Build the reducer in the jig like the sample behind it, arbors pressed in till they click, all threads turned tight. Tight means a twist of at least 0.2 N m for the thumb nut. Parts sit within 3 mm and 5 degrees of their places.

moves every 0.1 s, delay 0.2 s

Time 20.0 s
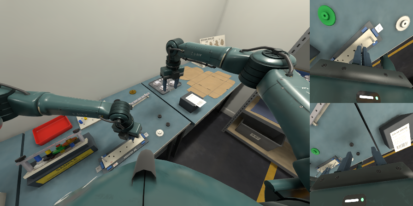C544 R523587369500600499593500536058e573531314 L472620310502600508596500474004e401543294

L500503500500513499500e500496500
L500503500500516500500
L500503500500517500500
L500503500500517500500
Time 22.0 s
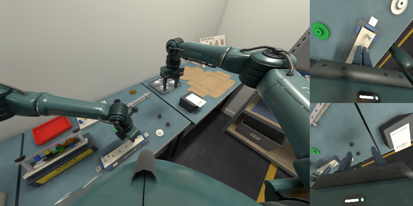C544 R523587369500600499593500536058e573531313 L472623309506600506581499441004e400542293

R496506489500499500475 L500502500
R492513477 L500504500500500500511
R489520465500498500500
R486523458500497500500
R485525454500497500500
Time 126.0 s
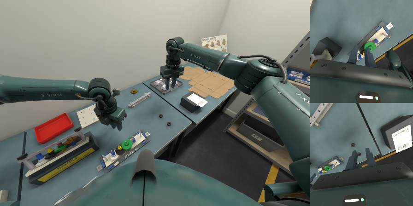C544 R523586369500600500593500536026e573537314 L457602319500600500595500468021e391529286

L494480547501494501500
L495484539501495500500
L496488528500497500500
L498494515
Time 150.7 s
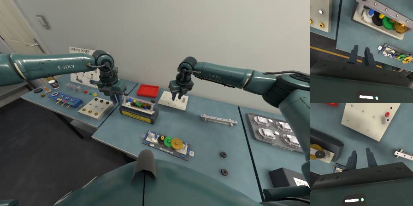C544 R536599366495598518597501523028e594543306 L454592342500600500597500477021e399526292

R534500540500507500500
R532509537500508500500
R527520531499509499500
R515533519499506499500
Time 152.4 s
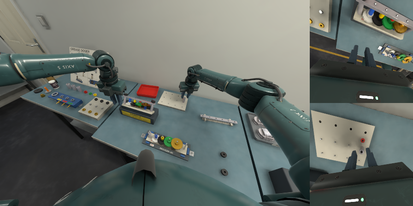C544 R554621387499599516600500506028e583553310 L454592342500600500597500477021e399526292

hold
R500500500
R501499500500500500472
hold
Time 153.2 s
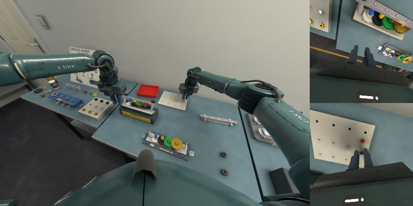C544 R555622387499599516600500506014e582554310 L454592342500600500597500477021e399526292

R499480496500496500500
R496473482500491500500
R493473465500488500500
R491476453499487500500
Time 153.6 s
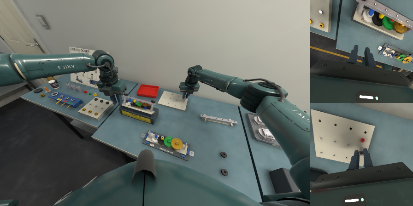C544 R554617385498599516599500510014e588550308 L454592342500600500597500477021e399526292

R490479448499488500500
R489481447499487500500
R489483446499487501500
R489483446499487501500
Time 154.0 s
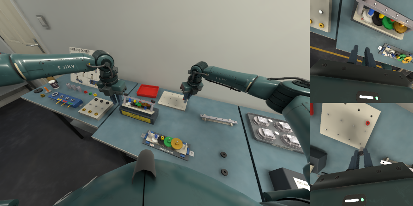C544 R551607366496599516596500528014e603546300 L454592342500600500597500477021e399526292

R489483446499486500500
R489482446499486500500
R489483446499486500500
R489483446499487500500
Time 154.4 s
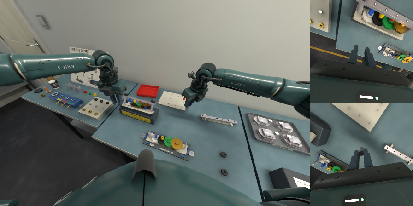C544 R546600344493599515589500546014e612543293 L454592342500600500597500477021e399526292

R489483446499487500500
R489483446500487500500e510489490
R489484447500487500500e506489493
R489490448499486500500
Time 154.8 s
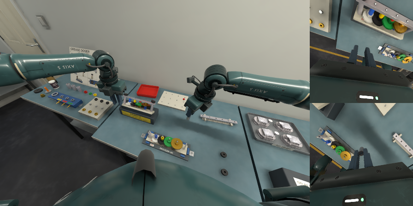C544 R542593322490599513579499562014e617540287 L454592342500600500597500477021e399526292

R491500454499485500500
R494520471499489500500
R497536488499494500500
R499536497
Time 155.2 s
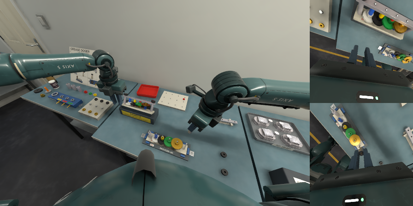C544 R538590302488599512565499576014e618540286 L454592342500600500597500477021e399526292

R500526500
R500513500
hold
hold
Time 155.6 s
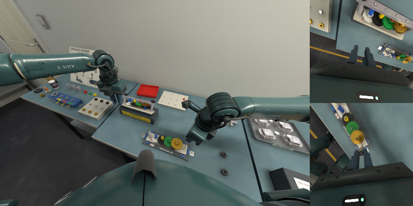C544 R537603301488599510562500578014e618546286 L454592342500600500597500477021e399525292

hold
R500502501
R500505501500501500500
R500506501500507500500
R500506500500514500500
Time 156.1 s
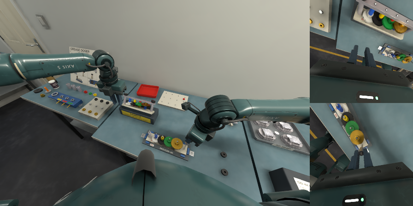C544 R537604301488599510563499578014e618546286 L454592342500600500597500477021e399525292

R500507500500518500500
R500509500499519500500
R501510499498520500500
R501511498498520500500
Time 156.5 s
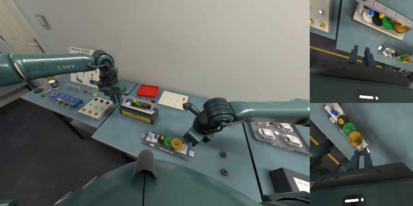C544 R537606302490599514577499564014e617548287 L454592342500600500597500477021e399526292

R501511498498519500500
R501510497498516500500
R501509498498504500500
R500502499500490500500
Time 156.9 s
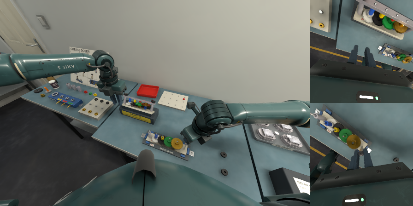C544 R537607302493599515591500541014e616550288 L454592342500600500597500477021e399526292

R500501499500483500500
R500501499500481500500e503494497
R501502500500481500500
R501504500500482499500
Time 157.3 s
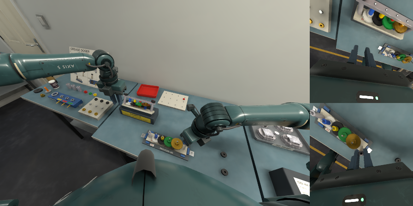C544 R537609301491599514585500552014e617549287 L454592342500600500597500477021e399525292

R501504500500488499500
hold
hold
hold
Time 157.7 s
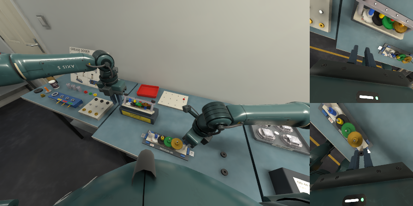C544 R537609302488599512572500569014e618548286 L454592342500600500597500477021e399526292

R501498500499498499500
R501492500499495499500
R501487500500494499500
R501487500500493500500
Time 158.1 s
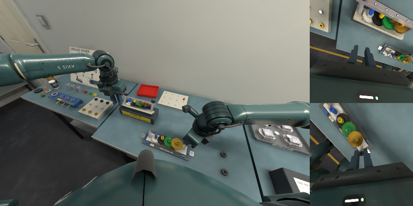C544 R537608301488599511570500572014e618547286 L454592342500600500597500477021e399526292

R500489500500493500500
R500493500500495500500
R499496500500497500500
hold
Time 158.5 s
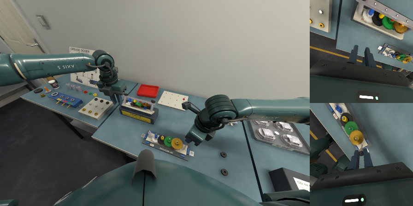C544 R538603301488599510563500578014e618545286 L454592342500600500597500477021e399526292

hold
hold
R500507500501500501500
R500513500502501503500
R501513500502508502500
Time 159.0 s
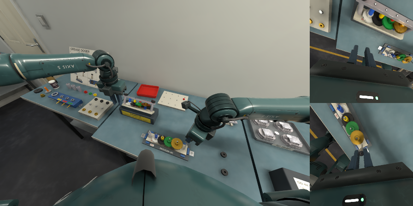C544 R537603301487599510562500578014e618546285 L454592342500600500597500477021e399526292

R501509500501515501500
R500507500500518500500
R500506500500519500500
R500505500500519500500
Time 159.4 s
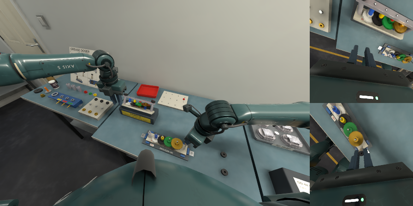C544 R538608301487598514573500569014e619548285 L454592342500600500597500477021e399526292

R500504500500519500500
R500502501500519500500
R500501501500516500500
R500501500500503500500
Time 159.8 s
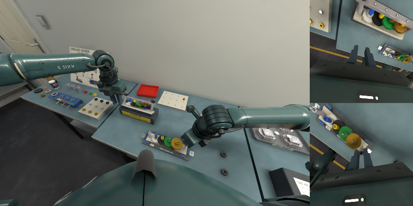C544 R538610301491598517589500546014e617551287 L454592342500600500597500477021e399526292

R500501500500490500500e503495498
R500501500500483500500
R500501500500481500500
R500502500500480500500
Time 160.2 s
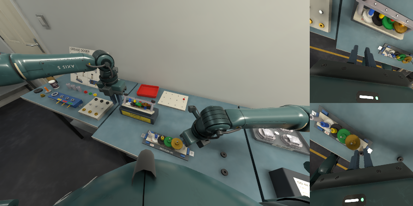C544 R538610301491598517589500547014e617550286 L454592342500600500597500477021e399526292

R500503500500482500500
R500502500501489500500
hold
hold
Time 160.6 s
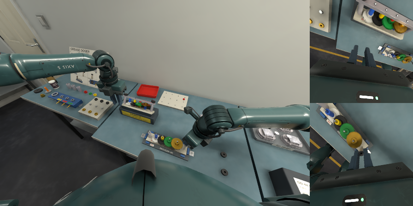C544 R538611301487598514573500568014e618549285 L454592342500600500597500477021e399526292

R500511500
R500521500
R499525500
R500522500
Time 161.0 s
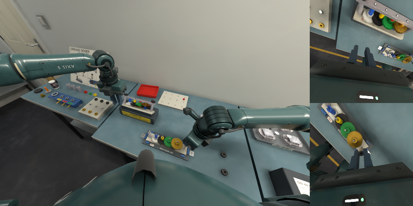C544 R538614301487598515573499569014e618551284 L454592342500600500597500477021e399526292

R500515500
R500509500499500500510
R500503501499500500508
R500497500
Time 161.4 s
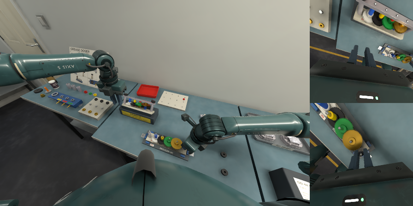C544 R537622301487598515573499569014e618554284 L454592342500600500597500477021e399526292

R500485500
R500472501
R501464507501504500500
R503462515501508500503
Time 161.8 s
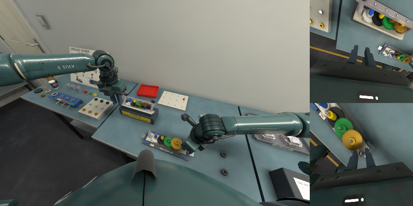C544 R537618301487598514573500569022e618552284 L454592342500600500597500477021e399526292

R506473531500510500500
R509487546500511501500e498489504
R510497554500511501500e495493507
R511500556501511500500
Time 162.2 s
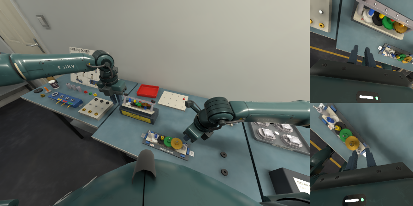C544 R539605311488598516580500560025e618546285 L454592342500600500597500477021e399526292

R511501556501512500500
R511502555501512500500
R511502556501512500500
R511502556502512500500
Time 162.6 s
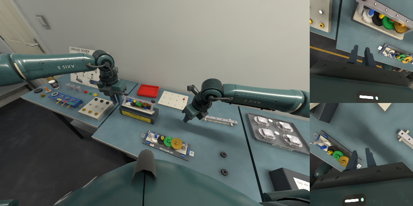C544 R544605333490598518589500546025e615546290 L454592342500600500597500477021e399526292

R511502556502513500500
R511502555501513500500
R511502555501512500500
R511502556502512500500
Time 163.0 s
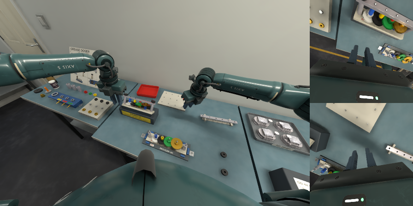C544 R548606357493598520596500529025e607547297 L454592342500600500597500477021e399526292

R511503556502511500500
R511504555502511500500
R510509551502512500500
R509514545502513499500
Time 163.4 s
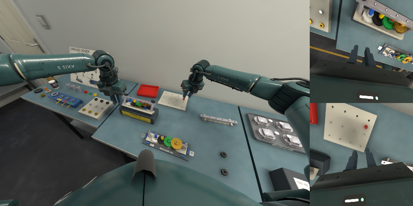C544 R553607379496597522599501513025e593548306 L454592342500600500597500477021e399526292

R506527529501510499500
R502538513501506499500
R501539503
R500529500
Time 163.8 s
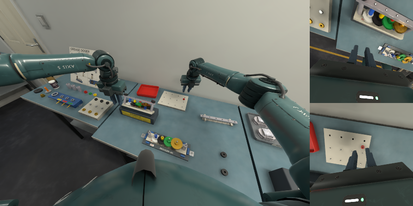C544 R556615395500597523600501498025e578552311 L454592342500600500597500477021e399526292

R500515500
hold
R500501500
hold
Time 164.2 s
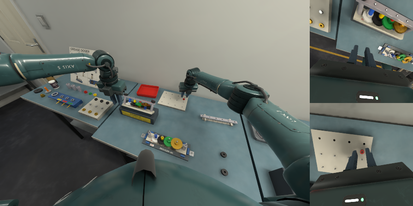C544 R556625395501597524600500496025e575556311 L454592342500600500597500477021e399526292

hold
hold
R500507500
R500514499
R500514499
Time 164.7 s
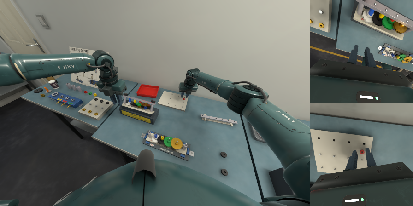C544 R556626395501597524600500496025e575557311 L454592342500600500597500477021e399526292

R500508500
hold
hold
hold
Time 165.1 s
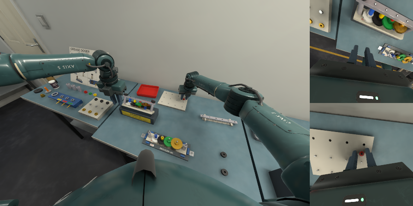C544 R556630395501597524600500496025e573559311 L454592342500600500597500477021e399526292

R500500500500500500475
hold
hold
hold
hold
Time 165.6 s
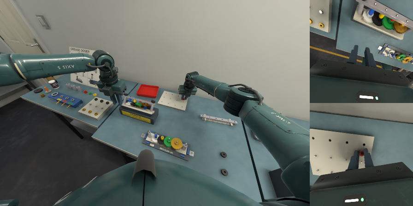C544 R556630395501597524600500497014e573559311 L454592342500600500597500477021e399526292

hold
R499494497
R496483491500498501500
R492476480500497501500
R486476467500497500500
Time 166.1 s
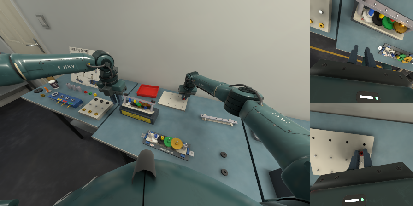C544 R556628394501597524600500497013e577557310 L454592342500600500597500477021e399526292

R482479458500497500500
R479481452499497500500
R479482450499497500500
R478482449499496500500
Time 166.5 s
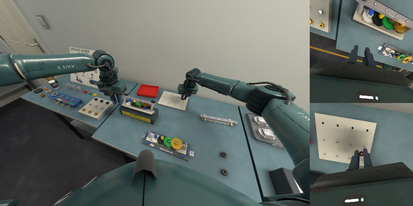C544 R550618380499597525600500501013e594552305 L454592342500600500597500477021e399526292

R478482449499496500500
R478482450499496500500e513490493
R478482450499496500500e511490494
R478482450499496500500e506491497
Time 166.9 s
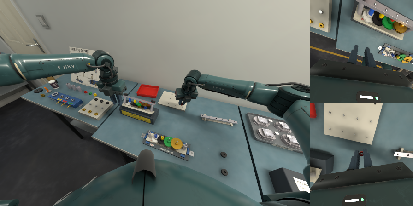C544 R541611359498597525600500507013e602549301 L454592342500600500597500477021e399526292

R477482450499497500500
R477482450499497500500
R478482450500496500500
R478483450500496500500
